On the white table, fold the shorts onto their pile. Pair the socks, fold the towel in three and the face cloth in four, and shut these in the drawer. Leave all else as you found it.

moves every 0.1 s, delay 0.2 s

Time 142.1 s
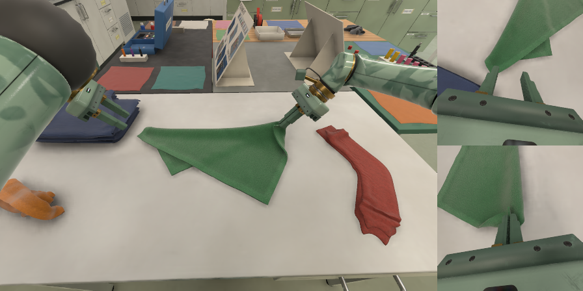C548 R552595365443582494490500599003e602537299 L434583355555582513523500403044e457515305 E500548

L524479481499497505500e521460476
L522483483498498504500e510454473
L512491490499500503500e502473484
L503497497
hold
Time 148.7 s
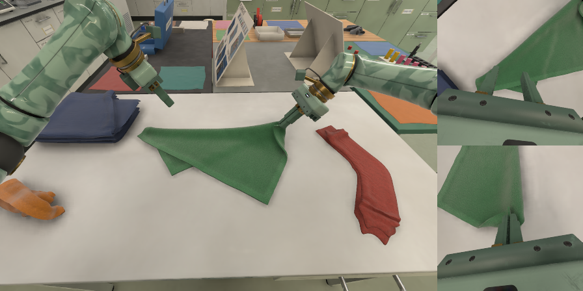C548 R552596365443582494490500599003e602537299 L466572362533591526561500421044e405555300 E500548

L534508470500495499500
L532509471500495499500
L531509472500495500500e513505505
L530508473499494500500e516504506
L529509475499494500500
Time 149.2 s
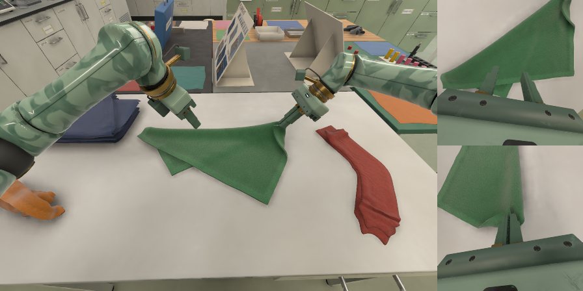C548 R552596365443582494490500599003e602537299 L486577344530591530569501428044e410558301 E500548

L527509476500495500500
L526509477500495500500
L525509479500495500500
L524510480500495500500
L522510481500495499500
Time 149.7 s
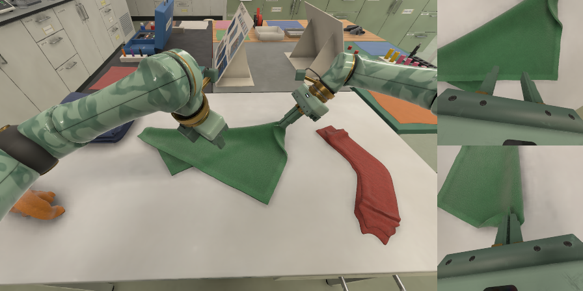C548 R552596365443582494490500599003e602537299 L501583332527591532577500436044e419558305 E500548

L521510482500495499500
L520510483500495500500
L519510486500494500500
L517510487500494500500e520505502
L516510489500495500500
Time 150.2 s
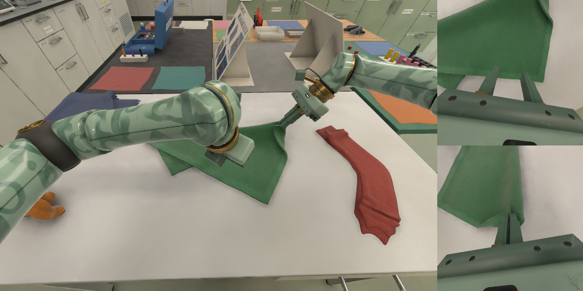C548 R552596365443582494490500599003e602537299 L512588323524591535582500443044e428558307 E500548

L515511490500495500500
L514511491
L513511491
L512512492
L512512493
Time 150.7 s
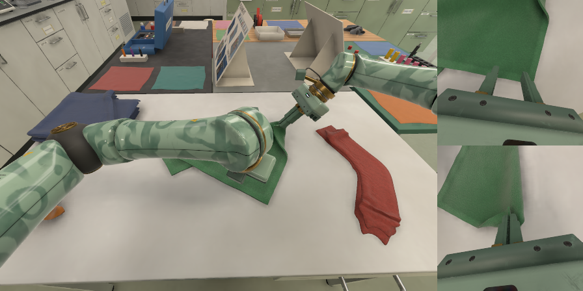C548 R552595365443582494490500599003e602537299 L520594318521591537587500450044e438560307 E500548

L511512493
L510512493
L509512494
L508513495
L507513496
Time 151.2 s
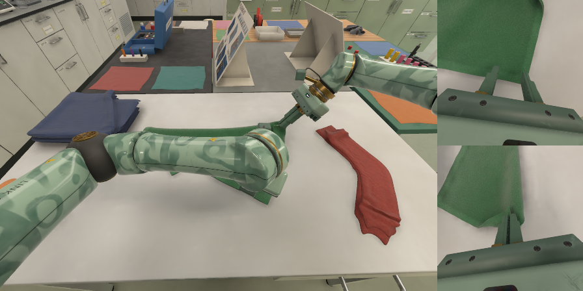C548 R552596365443582494490500599003e602537299 L527602314521591536587500450044e445565305 E500548

L506512498
L503506499
L501501499
hold
hold
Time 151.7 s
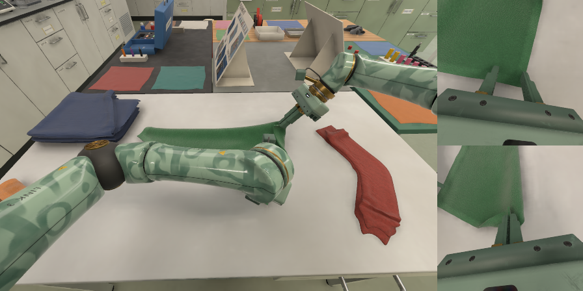C548 R552596365443582494490500599003e602537299 L529607313521591536587500450044e447568304 E500548

L500502499
L500504498
L499505498
L499505498
L500505498
L500505498
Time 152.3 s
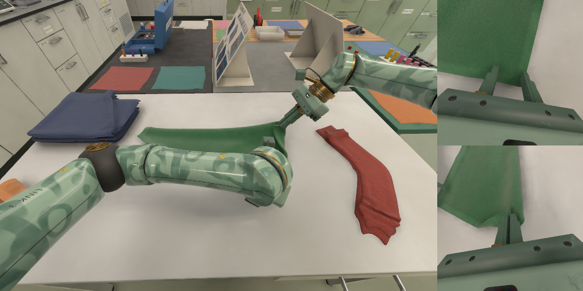C548 R552596365443582494490500599003e602537299 L529609313521591536587500450044e447569304 E500548

hold
hold
hold
L500502499500500500495
hold
hold
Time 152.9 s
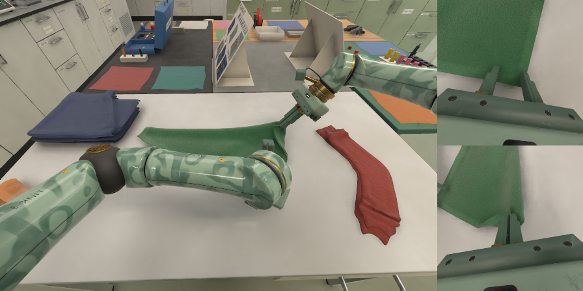C548 R552596365443582494490500599003e602537299 L529610313521591537587500450040e447570303 E500548

hold
L499502499499500500495
hold
L499502500
L499501500500500500496
hold
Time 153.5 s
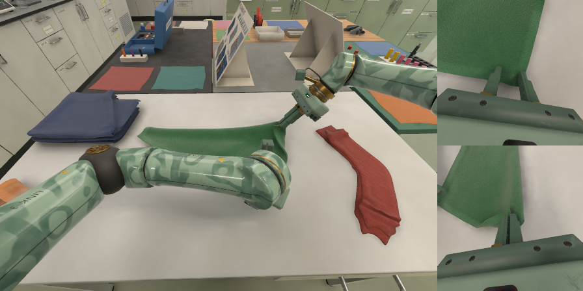C548 R552596365443582494490500599003e602537299 L529610313521591536587500450034e447571303 E500548

L499502500
hold
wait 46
L499502500500500501495
hold
L498502500500500500490
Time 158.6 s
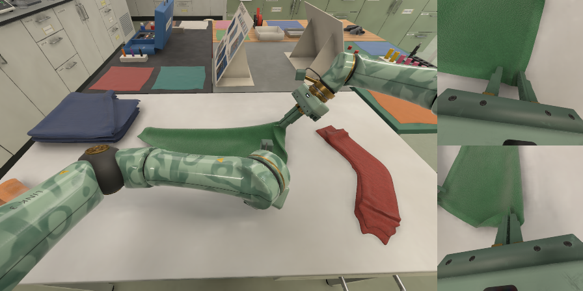C548 R552595365443582494490500599003e602537299 L529610313521591537587500450029e446570303 E500548

L498502501
L498502501500500500497
L498502501
L498502500499500501492
L497501501499500501492
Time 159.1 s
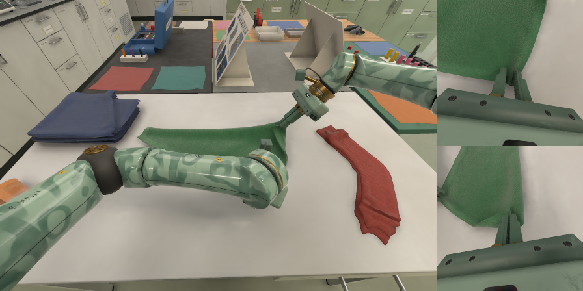C548 R552595365443582494490500599003e602537299 L528610313522590537587500450017e446571303 E500548

L497501501500500500495
L498501500500500500495
hold
hold
hold
hold
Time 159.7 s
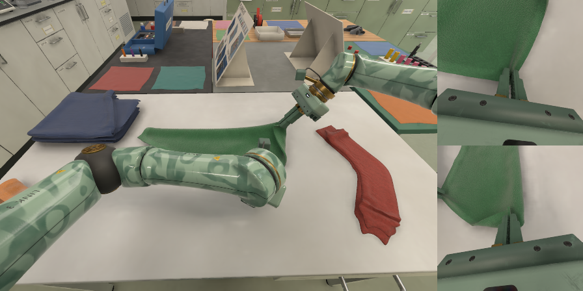C548 R552595365443582494490500599003e602537299 L527610313521591536587500450006e445570303 E500548

R499493499 L495492501500502500500
R497486498 L491483502500505500500
R496483497 L489478503501506500500e486492503
R496484496 L489478502501507500500e486492503
R497484496 L488478503500507500500
R496484497 L488478504500506500500
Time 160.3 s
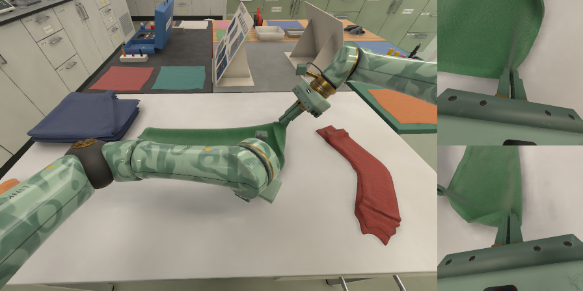C548 R551591364443582494490500599003e603534299 L524604314524590535583500445005e441568304 E500548

R495483497 L487478505500506500500
R495484496 L486479505501507499500
R495484497500501501500 L485479505501508499500
R495484497500501502500 L484479505500508500500
R495484496500501502500 L482480507500508500500
